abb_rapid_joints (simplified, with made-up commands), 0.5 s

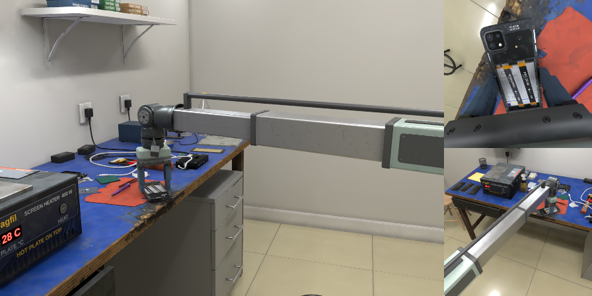R joints -31 90 294 227 0 -90 35, 922 530 25, 0 0 -100, 7 100 0, 69. Camera -282 904 437, 87 -44 -23, -45 -89 0
MoveAbsJ [-31.3,90.2,294.0,227.0,-0.1,-90.2,35.1], v10, fine, tool0;
g_MoveTo 68.7;

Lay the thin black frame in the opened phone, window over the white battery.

MoveAbsJ [-31.3,89.9,294.0,227.1,-0.1,-90.0,35.2], v10, fine, tool0;
g_MoveTo 71.7;
